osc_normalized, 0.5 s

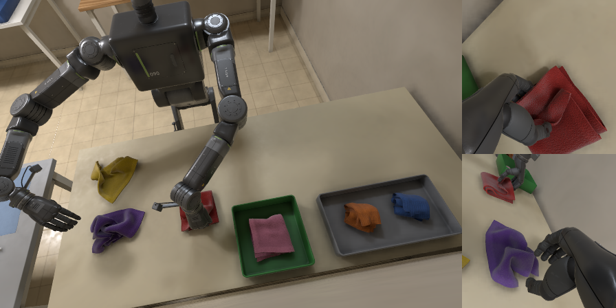R 521 -419 127, 14 21 -97, 53 81 26, 39, tips 15 20 124, 21 74 125, 4 74 125, -12 75 121, -28 77 109. L 555 25 38, -52 -3 -85, -85 -5 52, 34, tips 15 -22 124, 21 -71 125, 4 -71 125, -12 -72 122, -27 -73 109. Base. Camera 824 210 910, -50 -2 -87, 14 99 -10

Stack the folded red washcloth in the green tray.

[0.000, 0.000, 0.000, 0.000, 0.000, 0.000, 0.19, 0.000, 0.000, 0.000, 0.000, 0.000, 0.000, 0.000, 0.000, 0.000, 0.000, 0.000, 0.000, 0.000, 0.000, 0.000, 0.121, 0.012, 0.025, 0.007, -0.162, 0.011, 0.30, 0.000, 0.000, 0.000, 0.000, 0.000, 0.000, 0.000, 0.000, 0.000, 0.000, 0.000, 0.000, 0.000, 0.000, 0.000, 0.000, 0.000, 0.000]
